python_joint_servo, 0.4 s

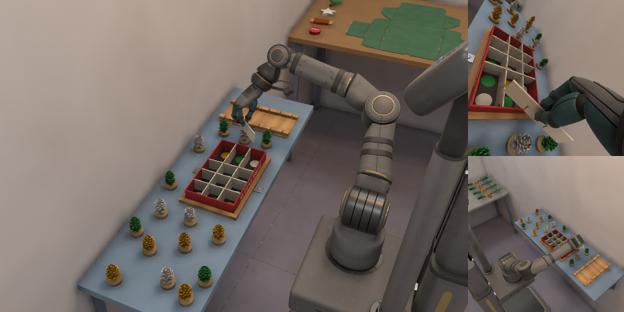R joints -89 -59 -85 82 -27 75 -61, 460 -188 108, 8 2 -100, 61 79 6, 0, tips 13 32 105, 17 43 105, 3 43 105. Torso joints 420. Base. Camera 13 876 966, 31 -69 -65, -91 -41 0
arm.servo_j([-1.557, -1.035, -1.487, 1.423, -0.467, 1.303, -1.060])
arm.gripper.move(0.000)
arm.move_thumb(0.013, 0.032, 0.105)
arm.move_index(0.017, 0.043, 0.105)
arm.move_middle(0.003, 0.043, 0.105)
torso.move(0.420)
base.move(0.000, 0.000, 0.000)

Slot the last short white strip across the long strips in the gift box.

arm.servo_j([-1.640, -1.084, -1.438, 1.464, -0.450, 1.431, -1.233])
arm.move_thumb(0.014, 0.046, 0.099)
arm.move_index(0.017, 0.033, 0.101)
arm.move_middle(0.004, 0.037, 0.102)
